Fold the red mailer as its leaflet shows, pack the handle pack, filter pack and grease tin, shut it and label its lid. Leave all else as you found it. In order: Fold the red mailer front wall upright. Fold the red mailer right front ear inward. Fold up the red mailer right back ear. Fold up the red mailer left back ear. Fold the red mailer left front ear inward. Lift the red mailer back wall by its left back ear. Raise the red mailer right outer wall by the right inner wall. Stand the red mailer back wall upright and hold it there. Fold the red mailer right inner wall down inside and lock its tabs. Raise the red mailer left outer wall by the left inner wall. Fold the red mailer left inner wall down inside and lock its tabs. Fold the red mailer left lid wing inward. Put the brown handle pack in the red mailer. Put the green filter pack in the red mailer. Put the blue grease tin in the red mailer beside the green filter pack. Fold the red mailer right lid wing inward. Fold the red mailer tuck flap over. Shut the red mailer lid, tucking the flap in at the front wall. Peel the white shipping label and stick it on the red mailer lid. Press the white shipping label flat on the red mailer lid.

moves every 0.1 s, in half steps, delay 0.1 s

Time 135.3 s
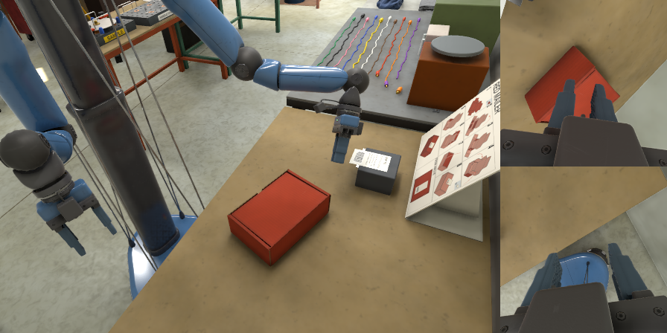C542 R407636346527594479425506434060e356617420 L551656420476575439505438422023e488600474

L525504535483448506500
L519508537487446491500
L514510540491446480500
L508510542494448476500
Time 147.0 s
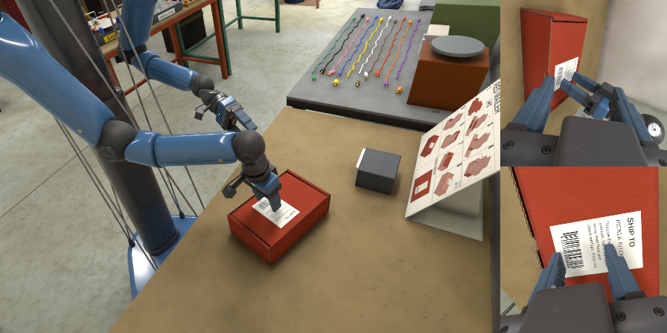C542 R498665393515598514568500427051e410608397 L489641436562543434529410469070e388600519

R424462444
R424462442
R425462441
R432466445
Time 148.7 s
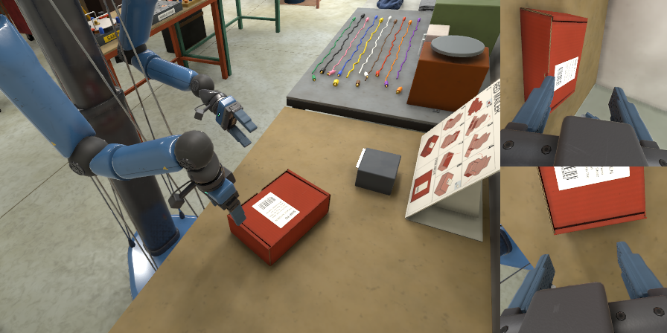C542 R474651374515598515568500427079e393615393 L488641436562543434529410469070e388600519

done
